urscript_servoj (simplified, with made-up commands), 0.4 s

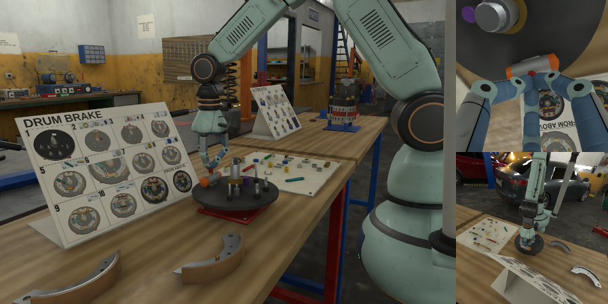R joints -11 21 104 -2 47 -27, 461 90 105, 1 0 -100, 77 64 0, 0, tips 0 -7 144, 8 4 144, -7 3 145. Torso joints 289. Base. Camera -9 787 355, 49 -83 -25, -86 -51 -1
servoj([-0.1942, 0.3704, 1.8214, -0.0383, 0.8248, -0.4785])
rq_move(255)
set_thumb([0.000, -0.007, 0.144])
set_index([0.008, 0.004, 0.144])
set_middle([-0.007, 0.003, 0.145])
set_torso([0.289])
set_base([0.000, 0.000, 0.0000])

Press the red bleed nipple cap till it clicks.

servoj([-0.1955, 0.3658, 1.8215, -0.0382, 0.8374, -0.4777])
set_thumb([0.000, -0.001, 0.142])
set_index([-0.003, -0.001, 0.139])
set_middle([0.004, -0.002, 0.139])
set_base([0.000, 0.000, -0.0001])
